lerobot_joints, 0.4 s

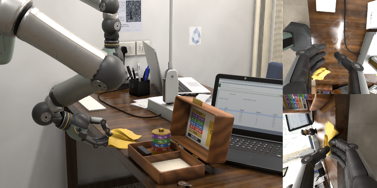R joints 60 18 -124 118 -59 -109 -3, 409 -59 33, 89 9 -45, -44 -4 -90, 0, tips 0 -8 144, 23 7 146, 0 9 147, -23 7 146. L joints 106 43 -118 108 -71 6 -21, 501 239 149, 0 1 -100, 100 10 0, 22, tips 0 21 145, 23 -19 147, 0 -19 146, -23 -19 146. Torso joints 725. Base. Camera 113 -1430 529, 28 93 -24, 96 -29 0
{"right_j1.pos": 59.9, "right_j2.pos": 18.0, "right_j3.pos": -124.2, "right_j4.pos": 117.5, "right_j5.pos": -58.7, "right_j6.pos": -108.8, "right_j7.pos": -2.8, "right_grip.pos": 0, "right_thumb_x.pos": 0.0, "right_thumb_y.pos": -8.2, "right_thumb_z.pos": 143.9, "right_index_x.pos": 23.0, "right_index_y.pos": 7.1, "right_index_z.pos": 145.9, "right_middle_x.pos": 0.0, "right_middle_y.pos": 9.2, "right_middle_z.pos": 146.6, "right_ring_x.pos": -23.0, "right_ring_y.pos": 7.4, "right_ring_z.pos": 146.2, "left_j1.pos": 106.2, "left_j2.pos": 42.8, "left_j3.pos": -118.2, "left_j4.pos": 108.4, "left_j5.pos": -70.5, "left_j6.pos": 5.8, "left_j7.pos": -20.8, "left_grip.pos": 18, "left_thumb_x.pos": 0.0, "left_thumb_y.pos": 20.8, "left_thumb_z.pos": 145.0, "left_index_x.pos": 23.0, "left_index_y.pos": -19.1, "left_index_z.pos": 146.7, "left_middle_x.pos": 0.0, "left_middle_y.pos": -19.1, "left_middle_z.pos": 146.3, "left_ring_x.pos": -23.0, "left_ring_y.pos": -19.1, "left_ring_z.pos": 146.4, "t1.pos": 725.3, "forward.pos": 0.0, "left.pos": 0.0, "turn_left.pos": 0.0}

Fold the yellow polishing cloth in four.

{"right_j1.pos": 52.7, "right_j2.pos": 31.0, "right_j3.pos": -98.9, "right_j4.pos": 126.3, "right_j5.pos": -55.6, "right_j6.pos": -91.0, "right_j7.pos": -30.0, "right_grip.pos": 0, "right_thumb_x.pos": 0.0, "right_thumb_y.pos": -6.8, "right_thumb_z.pos": 143.3, "right_index_x.pos": 23.0, "right_index_y.pos": 7.6, "right_index_z.pos": 145.7, "right_middle_x.pos": 0.0, "right_middle_y.pos": 7.3, "right_middle_z.pos": 146.1, "right_ring_x.pos": -23.0, "right_ring_y.pos": 8.0, "right_ring_z.pos": 145.4, "left_j1.pos": 106.3, "left_j2.pos": 42.8, "left_j3.pos": -118.2, "left_j4.pos": 108.5, "left_j5.pos": -70.6, "left_j6.pos": 5.8, "left_j7.pos": -20.8, "left_grip.pos": 18, "left_thumb_x.pos": 0.0, "left_thumb_y.pos": 20.6, "left_thumb_z.pos": 144.7, "left_index_x.pos": 23.0, "left_index_y.pos": -19.2, "left_index_z.pos": 146.7, "left_middle_x.pos": 0.0, "left_middle_y.pos": -19.7, "left_middle_z.pos": 146.7, "left_ring_x.pos": -23.0, "left_ring_y.pos": -18.6, "left_ring_z.pos": 146.4, "t1.pos": 725.2, "forward.pos": 0.1, "left.pos": 0.0, "turn_left.pos": 0.0}
